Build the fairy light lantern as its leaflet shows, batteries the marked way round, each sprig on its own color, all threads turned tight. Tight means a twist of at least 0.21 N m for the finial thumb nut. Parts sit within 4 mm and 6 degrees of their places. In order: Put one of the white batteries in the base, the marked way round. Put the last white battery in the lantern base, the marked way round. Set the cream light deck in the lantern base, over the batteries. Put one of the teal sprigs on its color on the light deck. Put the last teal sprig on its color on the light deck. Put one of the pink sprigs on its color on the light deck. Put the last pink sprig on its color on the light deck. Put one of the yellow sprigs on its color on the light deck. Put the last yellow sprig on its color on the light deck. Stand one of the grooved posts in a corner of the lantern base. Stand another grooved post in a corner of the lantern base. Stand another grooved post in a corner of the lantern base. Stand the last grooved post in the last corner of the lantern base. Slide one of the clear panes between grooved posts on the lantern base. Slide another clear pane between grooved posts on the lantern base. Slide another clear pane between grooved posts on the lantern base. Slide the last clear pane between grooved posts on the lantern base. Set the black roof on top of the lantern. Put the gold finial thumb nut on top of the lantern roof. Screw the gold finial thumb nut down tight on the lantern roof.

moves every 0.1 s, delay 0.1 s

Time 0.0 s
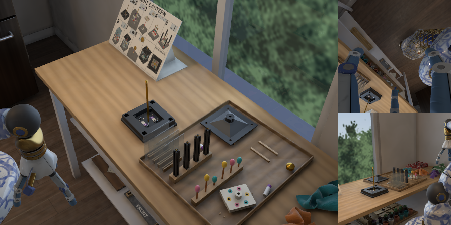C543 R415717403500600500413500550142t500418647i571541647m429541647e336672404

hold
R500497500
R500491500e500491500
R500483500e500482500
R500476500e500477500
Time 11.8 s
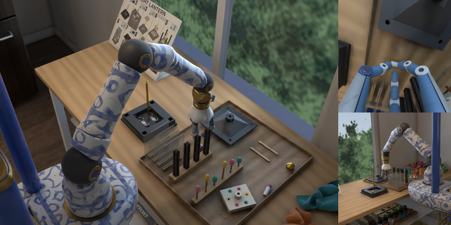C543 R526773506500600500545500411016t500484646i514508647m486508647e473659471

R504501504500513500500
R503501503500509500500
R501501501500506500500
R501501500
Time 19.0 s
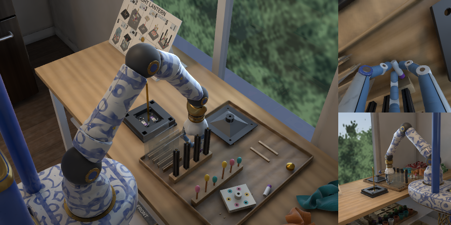C543 R522782499501600500595499468017t500485646i516509647m486507646e479659466

R500496500m503500499
R500490500
R500488500
R500490500
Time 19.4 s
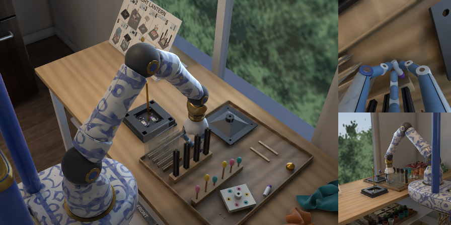C543 R522780499501600500595499468015t500485646i516510647m487506646e478658465

R500494500
hold
hold
hold
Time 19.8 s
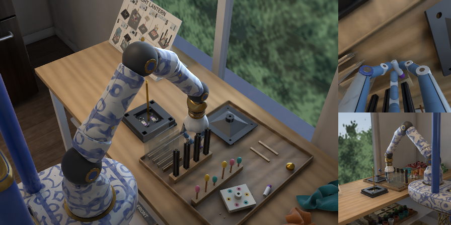C543 R522778499501600500595499467015t500485646i516510647m487506646e477656464

R500495500
R499488500
R496477501498500500500
R492468503497500500500
R484460506496500501500
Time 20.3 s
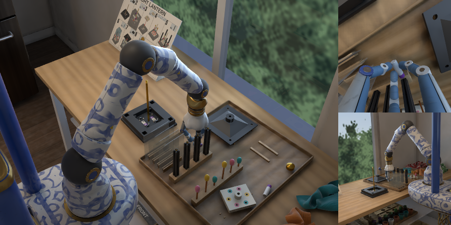C543 R521773499501600499595499467015t500485646i516510647m487506646e475654463

R477456508495500501500
R471455510494500501500
R467457511494500500500
R463459513493500500500
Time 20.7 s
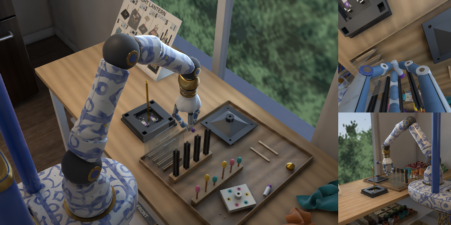C543 R513755502500600493595498468015t500485646i516510647m487506646e464647460

R460462514493500501500
R458466516493500501500
R457469517493500501500
R454473519492500501500
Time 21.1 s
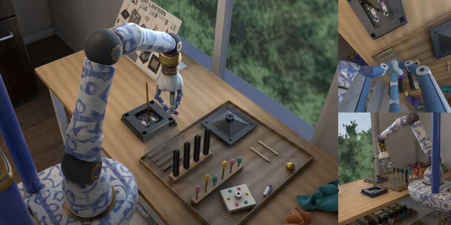C543 R497739508500599485594495468015t500485646i516510647m487506646e454643458

R453477521492500501500
R452484524492500501500
R452492526493500501500
R454504529493501501500
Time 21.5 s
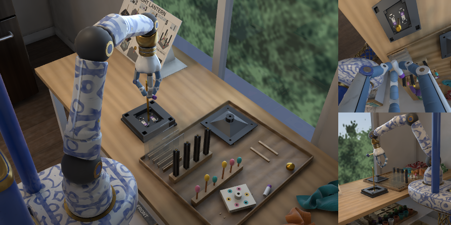C543 R477729517500597474595492468015t500485646i516510647m487506646e448643462

R459515531493501501500
R469529531493500501500
R479540529494500501500
R492548524495500501500
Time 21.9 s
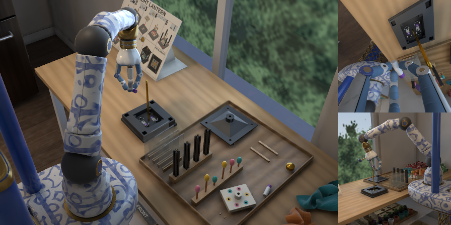C543 R461734530499593464594489469015t500485646i516510647m487506646e446652476

R502552520495500501500
R511553514496500500500
R516551509496500500500
R518543502497501500500
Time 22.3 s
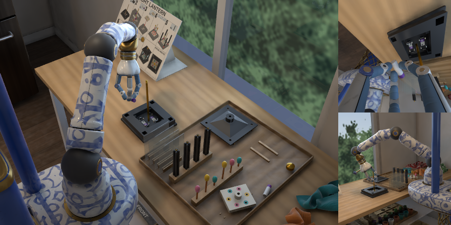C543 R461758539498590455595487470015t500485646i516510647m487506646e448672494

R517535498
R512523496500500500500
R508513496
R504506497
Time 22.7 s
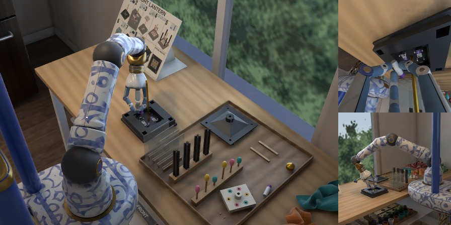C543 R466771538498588453594486470015t500485646i516510647m487506646e451678497

R502502499
R501500500
hold
hold
hold
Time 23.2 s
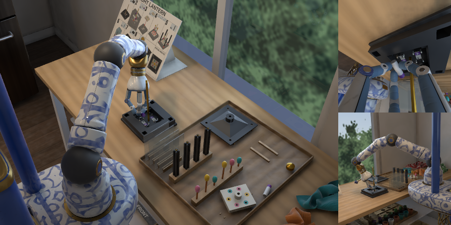C543 R467772537498588453594486470015t500485646i516510647m487506646e451678497

R502502498
R505504497
R508506495500499499500
R508508495
R506509496
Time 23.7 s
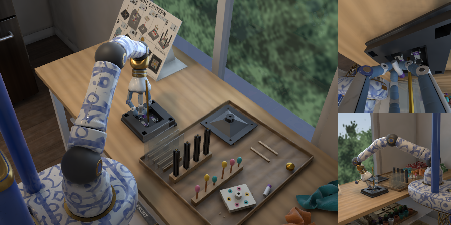C543 R470774536499588453595486471015t500485646i516510647m487506646e452678497

R504508498
R501507500
R500507500
hold
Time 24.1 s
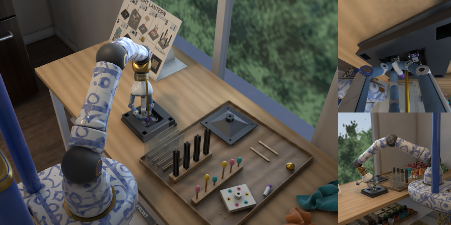C543 R471777535499588453595486471015t500485646i516509647m487506646e453679498

hold
hold
Rm503500499
Rt500500499i496498498m501501500
Rt500497500i499499499m498503500
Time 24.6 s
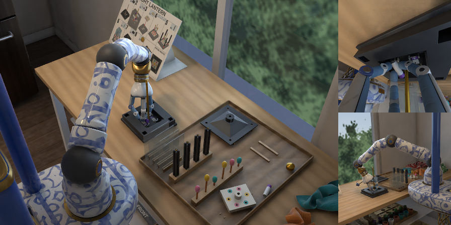C543 R471778535499588453595486471015t500485646i516509647m487505646e453680498

Rt500495501i501501499m495504501
Ri501501499m495505501
Rt500495501i502501500
Rm499501500
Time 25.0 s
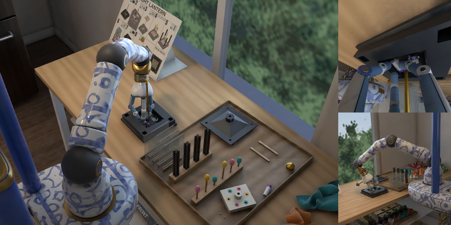C543 R471778535499588453595486471021t500483646i516509646m483509647e453680498

Rt500495501i502502500
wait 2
Rt500495502i501502501
hold
R498496500t500494502
R497491500t500499502i499501501m502499500
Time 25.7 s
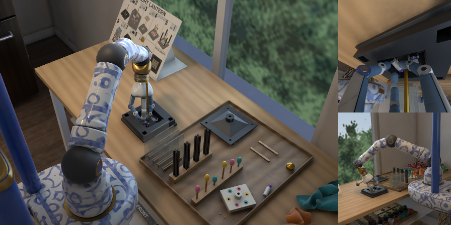C543 R471778536499588453594485471024t500481646i518510647m483510646e453680498

R496486501t500499500i498500499
R495483501t500503499i495497498m504498498
R495477503501499500500t500504498i495497498m504497498
R494471503502498501500
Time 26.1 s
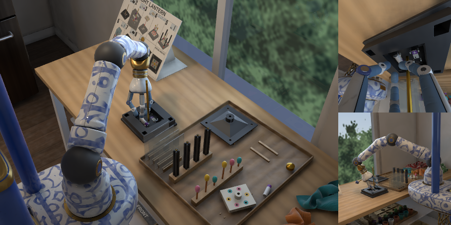C543 R469772536499589453595486471019t500482646i515509646m485508646e452677497

R492460502502497502500t500500501i501500501m499500501
R490452499502496502500t500499501i501500501m499501501
R490447495503495502500t500501500i498499500m501500500e497470478
R491445490503494503500t500499500i500501500m500501500
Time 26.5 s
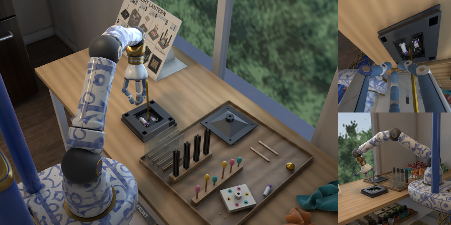C543 R466755537500590457596489475017t500483646i514508646m486508646e450668492

R496447481503494503500t500502499i497499499m503499499
R501452473503494503500t500500501i501500501m499500501
R511461464503494503500t500502499i498498499m502499499
R522471458503493503500i498498499
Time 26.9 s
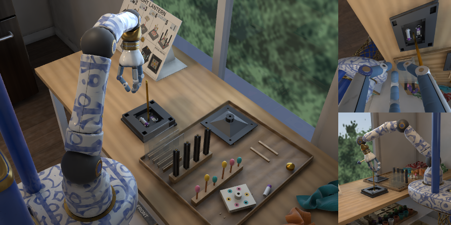C543 R466732526500593463599494484014t500485646i513507646m487507646e448650473

R531482456503493503500t500499501i501501501m499501501
R538490458503493503500
R543496461504493502500
R546500464504493502500
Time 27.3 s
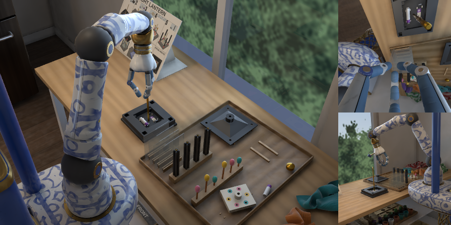C543 R478727510499595468600498493016t500484647i513508646m487508646e449643461

R547503466504492502500
R548505468504492502500
R549507470504492502500
R549508471504492502500
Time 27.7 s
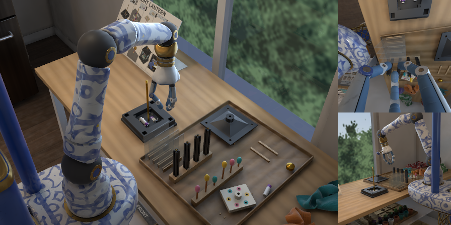C543 R497728496499597474600502504016t500484647i514508647m486508646e452640451

R549510472504492501500
R550511473505492501500
R550513473505492501500
R550514474505493500500
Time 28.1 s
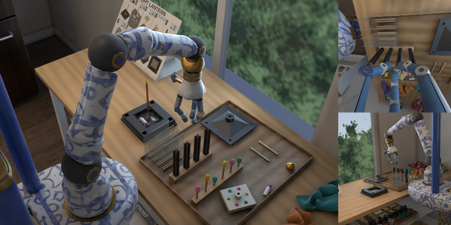C543 R518733484499598480599505516016t500484647i514508647m486508646e459641449

R549515475505492500500
R549516475504492500500
R549518475504493500500
R549520476505493500500
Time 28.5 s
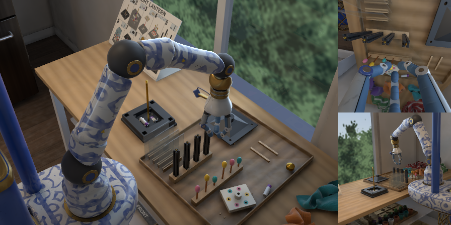C543 R541741472499599487596505529016t500484647i514508647m486508646e474647448

R547522476505493500500
R547524476504493500500
R545526477504493499500
R544529478504493499500
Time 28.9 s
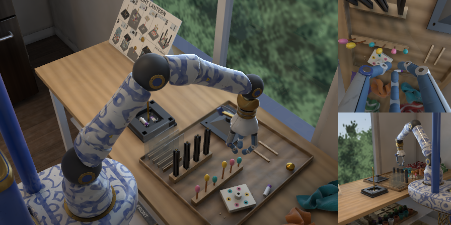C543 R561750461499600493592504539016t500484647i514508647m486508646e489657445

R541533479504494499500
R537537481504495499500
R528537485503495499500
R519533490503496499500
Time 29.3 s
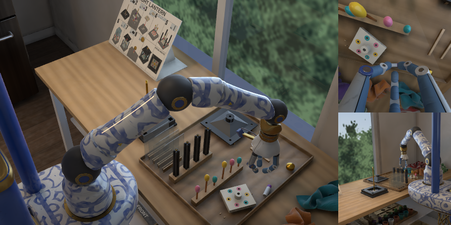C543 R574763453499600497589502545016t500484647i514508647m486508647e500667442

R510525495502498499500
R504516499501499499500
R501507501
R500503501
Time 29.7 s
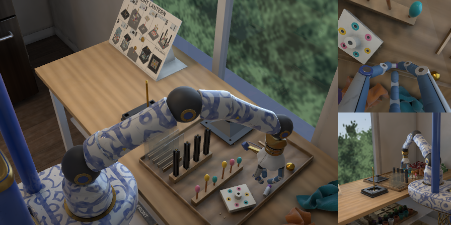C543 R578773451499600500587501548016t500484647i514508647m486508647e506675440

hold
hold
hold
R502503498
R505507496
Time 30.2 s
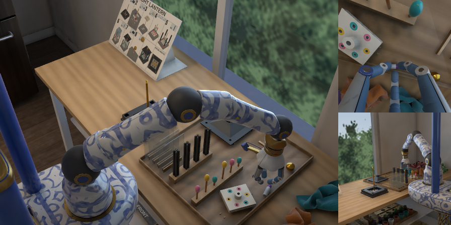C543 R579773451500600500588500548016t500484647i514508647m486508647e506676440

R507510496
R506511496
R503512497
R501510499
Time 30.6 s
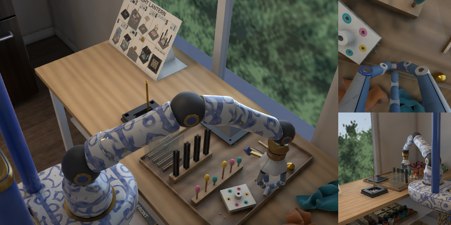C543 R581777450500600500587501548016t500484647i514508647m486508647e508679439

R498507502
R494503503
R493502504
R494505503
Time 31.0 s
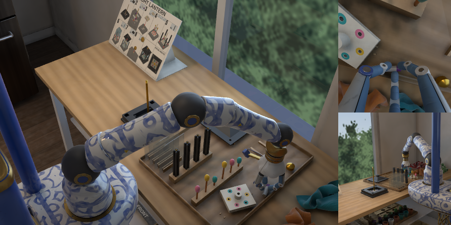C543 R580780450500600500588500548017t500484647i514508647m486508647e509680439

R497508502
R498509501m500499500
R499507500
hold
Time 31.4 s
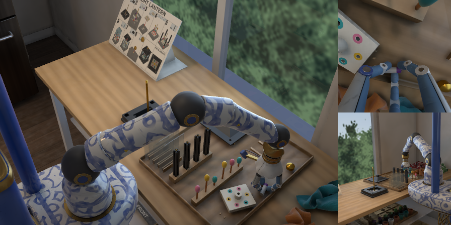C543 R579782451500600500588500548018t500483647i515507647m484509647e509680440

Rt500503499i497499499m503498499
Rt500504498i495498497m505497497
R500503500i495498498
R500501500
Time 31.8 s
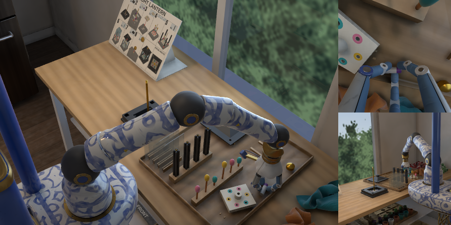C543 R578782451501600499587500548017t500484646i514506646m484509647e508680440

R500496500i496500499m505496498
R500491500
R500488500
R500490500
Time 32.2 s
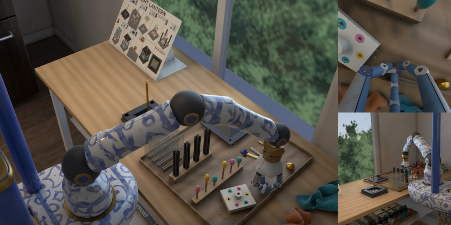C543 R578780451500600499588500548015t500486646i513506646m484509647e508679440

R500494500
R500497500
hold
hold
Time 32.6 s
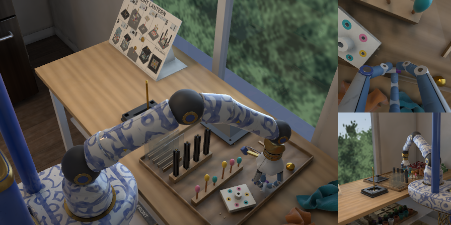C543 R578778451500600500588500548015t500486646i512506646m484509647e507677440

hold
R500498500
R500496502
R499496509
R498498516
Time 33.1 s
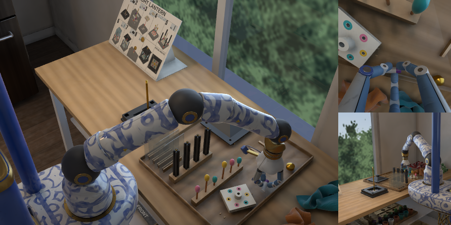C543 R578777452500600500588500548015t500486646i512506646m484509647e507677440

R498497520
R498497519
R499501512
R500506505
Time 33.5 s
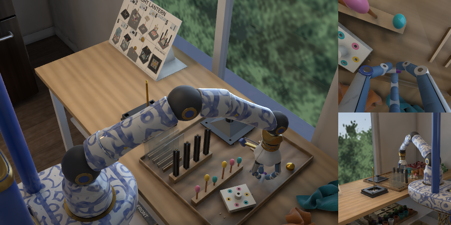C543 R578776460500600499587500548015t500486646i512506646m484509647e507678444

R500508501501500500500
R500507501
R500504500
R500502500
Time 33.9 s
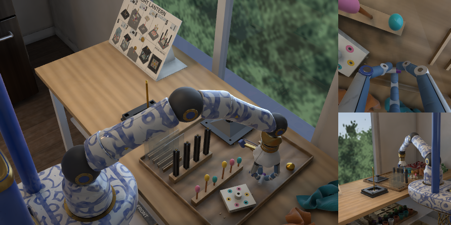C543 R578779460500600500588500548015t500486646i512506646m484509647e507679444

hold
hold
hold
R500502500
R500505500
